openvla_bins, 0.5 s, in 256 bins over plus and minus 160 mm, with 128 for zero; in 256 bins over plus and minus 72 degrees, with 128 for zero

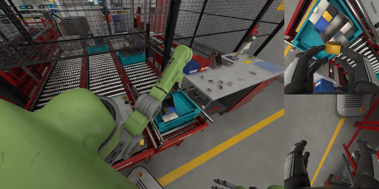R 433 504 454, 0 70 72, -73 -49 47, 126, tips 18 -74 147, 18 74 147, -18 74 147, -18 -74 147. L 207 -48 672, 3 59 81, -90 -33 28, 31, tips 18 23 146, 18 -24 146, -18 -17 145, -18 16 145. Base. Head 43 46. Camera 775, 0 -70 -72

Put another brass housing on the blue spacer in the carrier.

128 128 128 128 128 128 255 128 128 128 128 128 128 128 128 128 128 128 128 143 196 128 125 170 172 33 128 128 128 128 128 128 128 128 128 128 128 128 128 128 128 128 128
